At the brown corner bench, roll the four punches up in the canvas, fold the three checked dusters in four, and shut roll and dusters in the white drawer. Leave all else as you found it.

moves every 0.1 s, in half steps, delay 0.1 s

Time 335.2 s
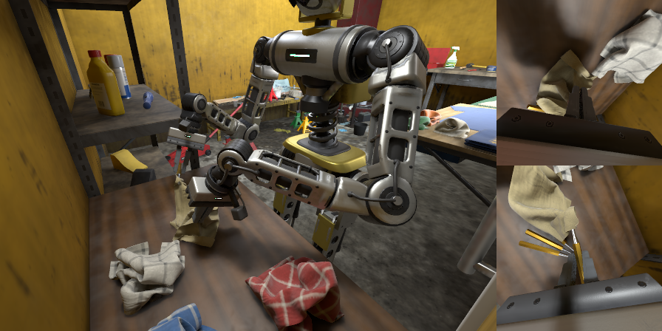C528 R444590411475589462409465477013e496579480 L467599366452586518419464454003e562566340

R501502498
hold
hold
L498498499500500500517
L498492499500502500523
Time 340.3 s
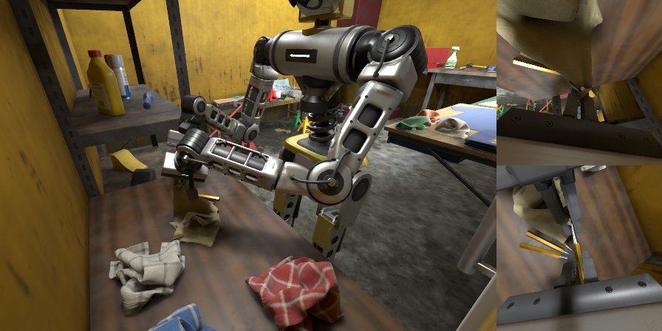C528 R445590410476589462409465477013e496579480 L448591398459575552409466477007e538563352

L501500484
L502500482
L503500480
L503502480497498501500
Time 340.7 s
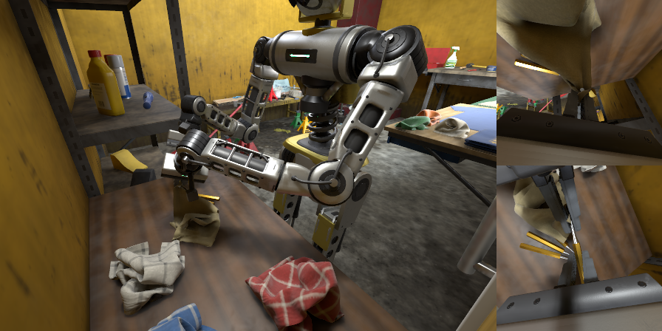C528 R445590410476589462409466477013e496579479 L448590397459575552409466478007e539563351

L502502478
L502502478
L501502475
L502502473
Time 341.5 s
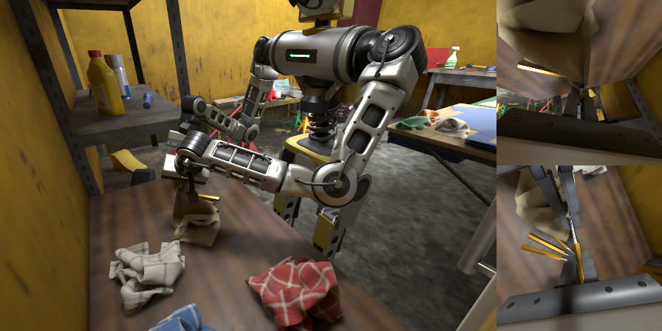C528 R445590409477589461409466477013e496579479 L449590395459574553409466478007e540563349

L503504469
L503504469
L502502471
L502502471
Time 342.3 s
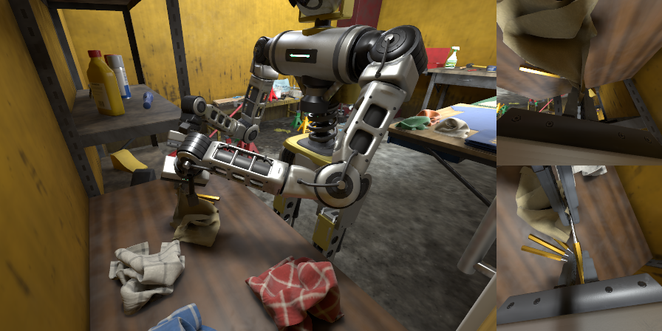C528 R445590408477589460409466477013e496579479 L449590393459574554409466478007e541563348

hold
hold
hold
hold
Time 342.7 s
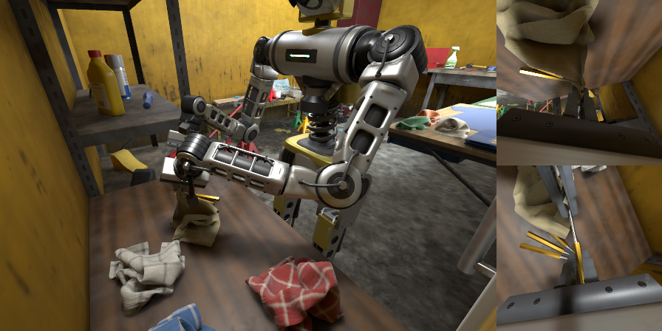C528 R445590410476589462409466477013e496579479 L449590391459575552409466478006e541563348

hold
hold
L501502494498500499506
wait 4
L501500494
L502500489
L503500488
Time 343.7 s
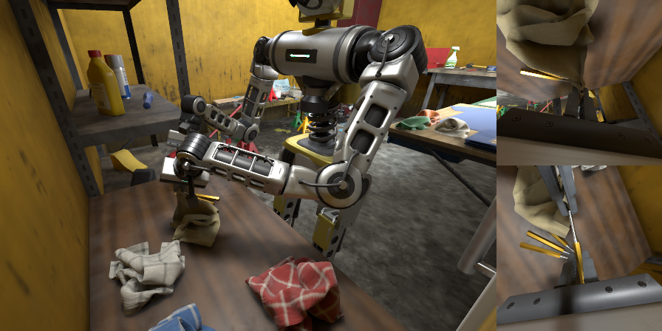C528 R445590410476589462409466477013e496579479 L449590390459575552409466478006e541562347

L502502485
L503502488
L503500495500500500506
L503500495
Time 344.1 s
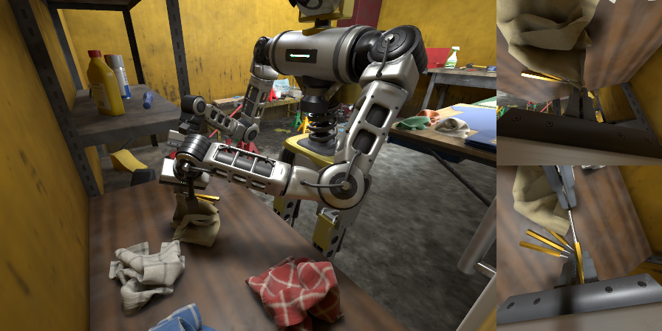C528 R445591411476590463409466477013e496579480 L450590388459575551409466478003e542562346

L501500494
L501500494
L501500494
hold
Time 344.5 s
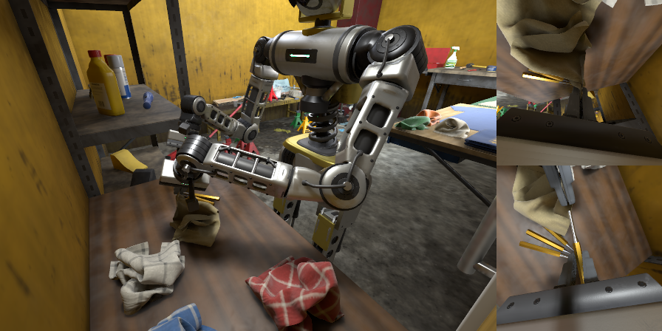C528 R445590411476590463409466477013e496579480 L450590387459575551409466478002e543562346

hold
hold
R498500499 L506494494496494502490
R496500500500498500500 L513484490491488506500
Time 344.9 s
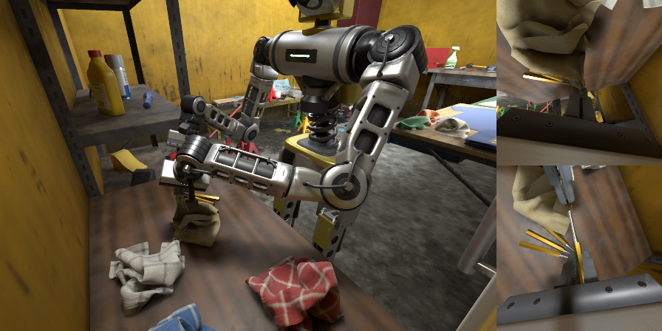C528 R444591411476590463409466477013e496579480 L451590386458576550409465477002e543562345

R492498498501496498500 L519472484488482509500e534512490
R488498497 L524464480485476512500
R484498495501498498500 L525458475484474514500
R483500494500496496500 L525454475483474513500
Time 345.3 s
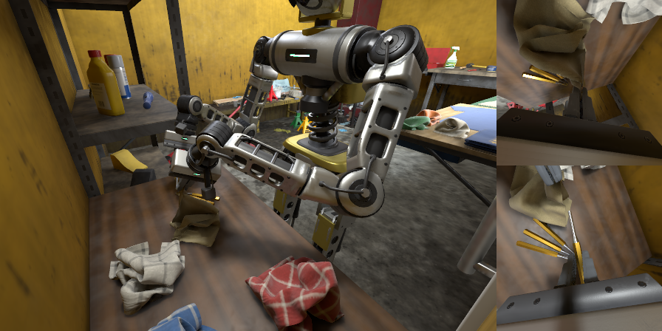C528 R442590410478590463409467475013e493578478 L456582381444576533418454466002e551564342

R479502492501496494500 L525450475483476513500
R475504491501496494500 L524446477483480513500
R470508488502496492500 L525442475485480512500
R464514485504496490500 L526436476485482512500
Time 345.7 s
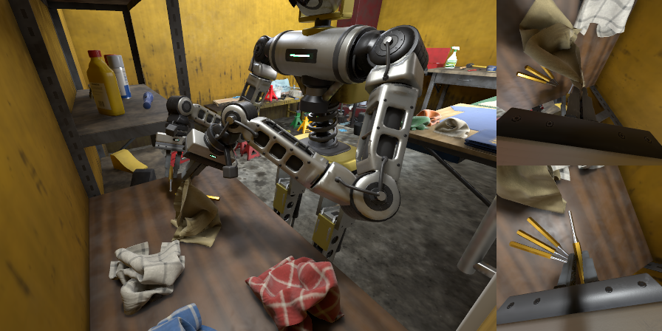C528 R437591408483592463408472472013e490576476 L460572377434573516428443461002e555564340

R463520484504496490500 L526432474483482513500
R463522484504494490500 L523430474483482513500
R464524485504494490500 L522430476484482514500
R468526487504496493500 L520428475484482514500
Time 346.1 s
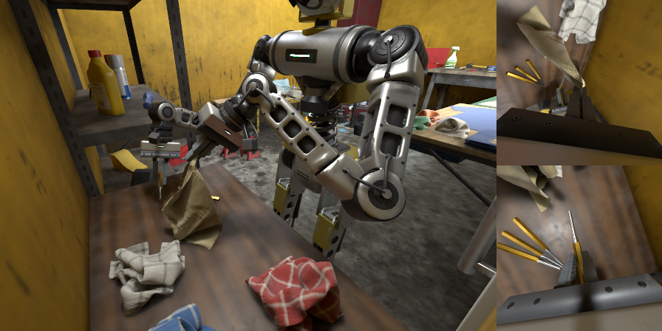C528 R429596405492594466408480467013e483572470 L466557371426567497440432459002e554562338

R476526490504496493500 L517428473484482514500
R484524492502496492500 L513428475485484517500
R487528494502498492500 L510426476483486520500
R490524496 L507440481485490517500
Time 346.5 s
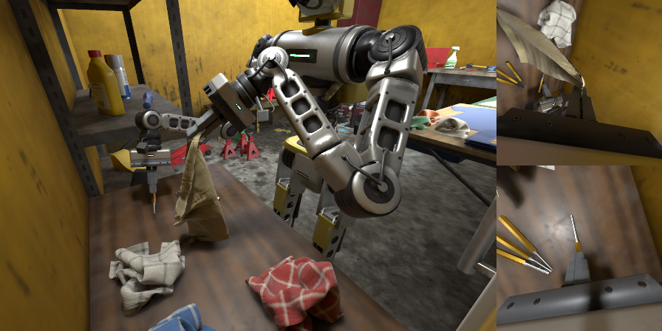C528 R424602402499595468408487464000e478569466 L470541365420556480454420461002e550558335

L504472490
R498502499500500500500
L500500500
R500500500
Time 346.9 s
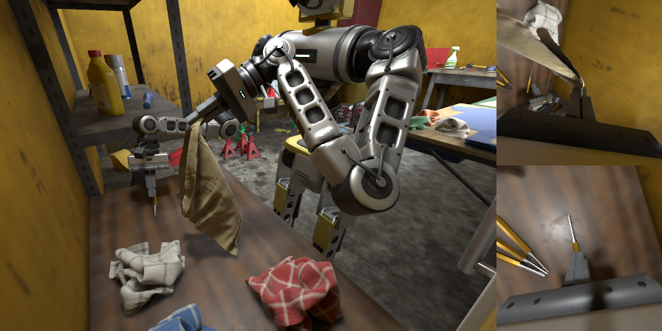C528 R423604402500595469408488464000e477568465 L470535363418551475459416464002e548555334

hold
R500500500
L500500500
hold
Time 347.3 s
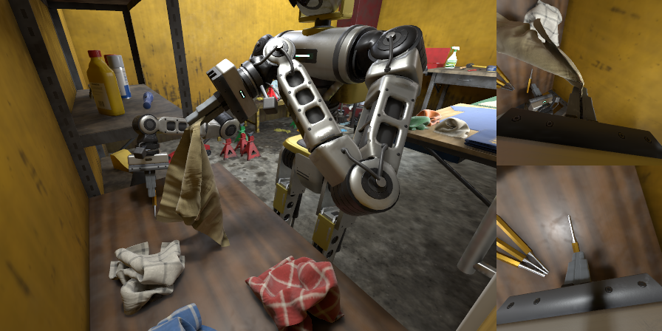C528 R423604402500595469407488464000e477568465 L470535363418551475459416464002e548555334

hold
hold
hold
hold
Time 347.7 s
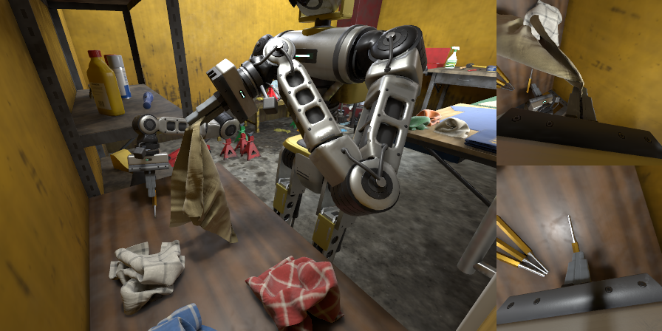C528 R423604402500595469407488464000e477568465 L470535363418551475459416464002e548555334

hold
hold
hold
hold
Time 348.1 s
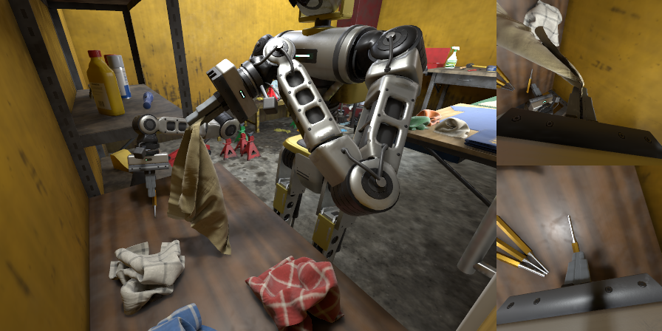C528 R423604402500595469407488464000e477568465 L470535363418551475459416464002e548555334

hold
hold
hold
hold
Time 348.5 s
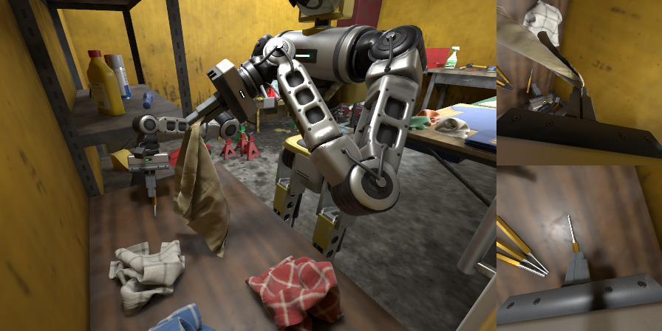C528 R423604402500595469407488464000e477568465 L470535363418551475459416464002e548555334

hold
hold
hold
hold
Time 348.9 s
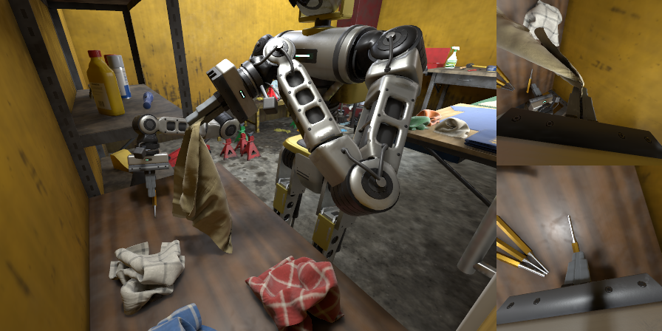C528 R423604402500595469407488464000e477568465 L470535363418551475459416464002e548555334

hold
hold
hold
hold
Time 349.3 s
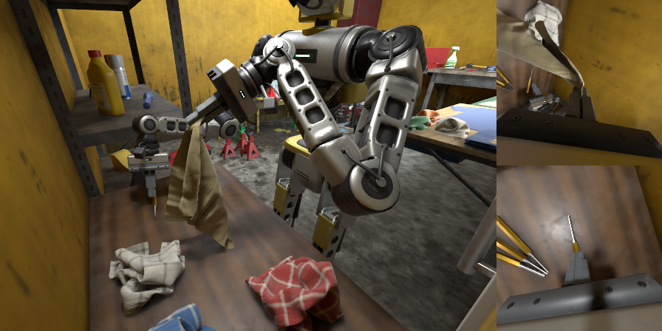C528 R423604402500595469407488464000e477568465 L470535363418551475459416464002e548555334

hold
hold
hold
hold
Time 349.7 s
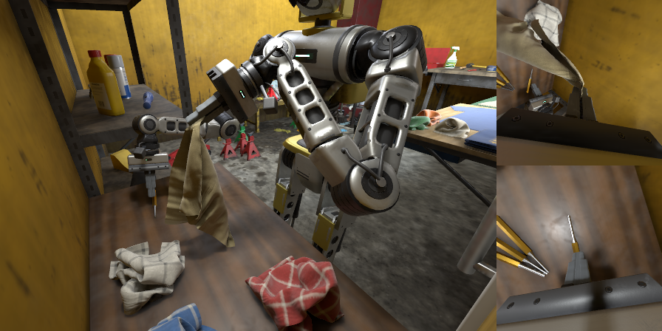C528 R423604402500595469407488464000e477568465 L470535363418551475459416464002e548555334

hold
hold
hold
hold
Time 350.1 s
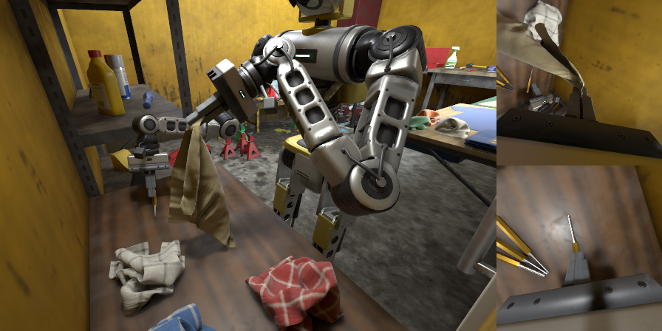C528 R423604402500595469407488464000e477568465 L470535363418551475459416464002e548555334

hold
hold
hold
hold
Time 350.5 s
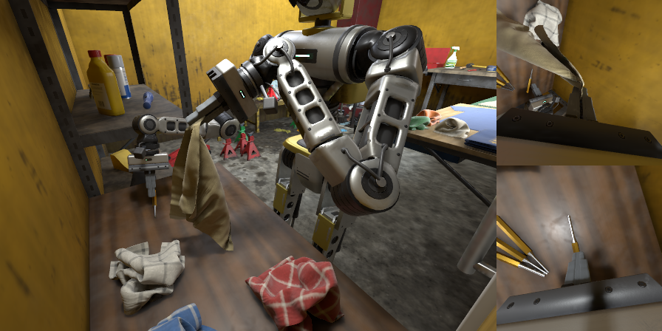C528 R423604402500595469407488464000e477568465 L470535363418551475459416464002e548555334

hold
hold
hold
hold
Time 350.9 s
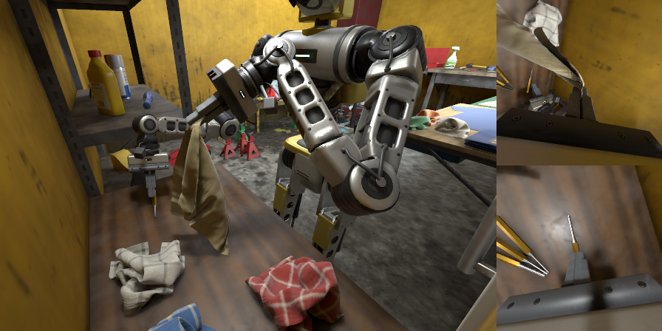C528 R423604402500595469407488464000e477568465 L470535363418551475459416464002e548555334

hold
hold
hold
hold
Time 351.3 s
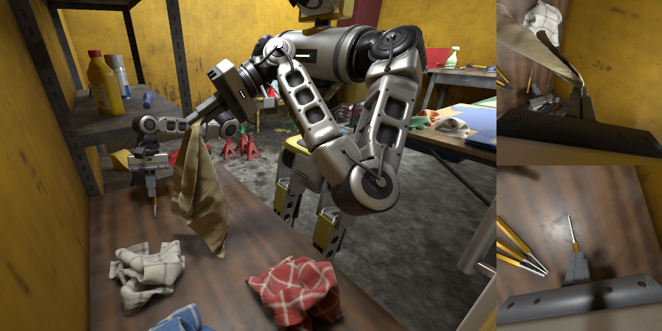C528 R423604402500595469407488464000e477568465 L470535363418551475459416464002e548555334

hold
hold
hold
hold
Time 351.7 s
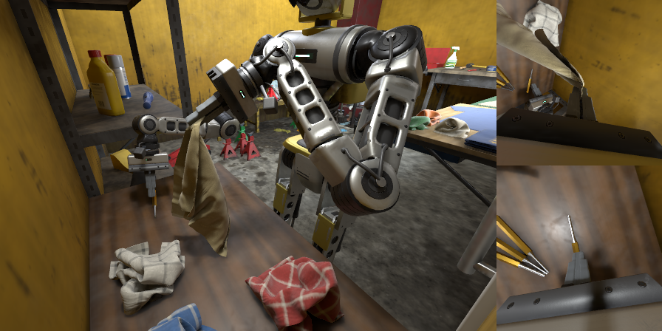C528 R423604402500595469407488464000e477568465 L470535363418551475459416464002e548555334

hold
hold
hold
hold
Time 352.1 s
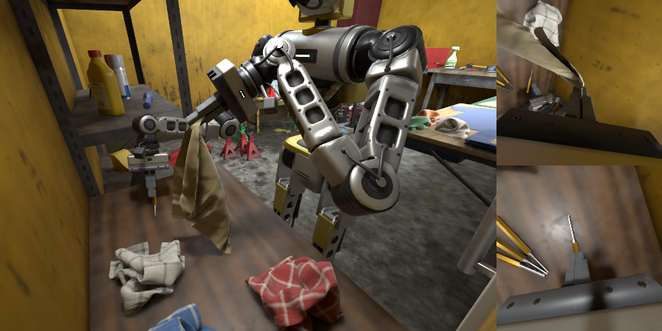C528 R423604402500595469407488464000e477568465 L470535363418551475459416464002e548555334

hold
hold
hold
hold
